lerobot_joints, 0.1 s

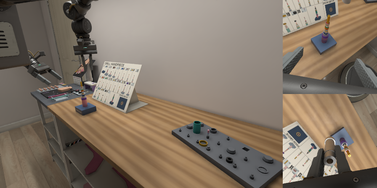R joints 107 7 -115 85 -69 19 -44, 557 -86 273, -1 -1 -100, -54 84 -1, 23. L joints 92 41 -123 103 -14 11 72, 542 130 210, 13 -72 -68, -98 -18 0, 110. Torso joints 846. Camera -221 -543 390, 93 21 -31, 20 -98 -5
{"right_j1.pos": 106.7, "right_j2.pos": 6.8, "right_j3.pos": -115.3, "right_j4.pos": 85.5, "right_j5.pos": -68.9, "right_j6.pos": 18.7, "right_j7.pos": -44.4, "right_grip.pos": 21, "left_j1.pos": 92.4, "left_j2.pos": 41.4, "left_j3.pos": -122.8, "left_j4.pos": 102.9, "left_j5.pos": -14.2, "left_j6.pos": 11.1, "left_j7.pos": 72.5, "left_grip.pos": 100, "t1.pos": 846.4}

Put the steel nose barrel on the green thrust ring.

{"right_j1.pos": 106.4, "right_j2.pos": -2.3, "right_j3.pos": -116.5, "right_j4.pos": 72.8, "right_j5.pos": -69.3, "right_j6.pos": 23.6, "right_j7.pos": -47.3, "right_grip.pos": 0, "left_j1.pos": 92.3, "left_j2.pos": 41.4, "left_j3.pos": -122.8, "left_j4.pos": 102.8, "left_j5.pos": -14.2, "left_j6.pos": 11.1, "left_j7.pos": 72.4, "left_grip.pos": 100, "t1.pos": 846.8}
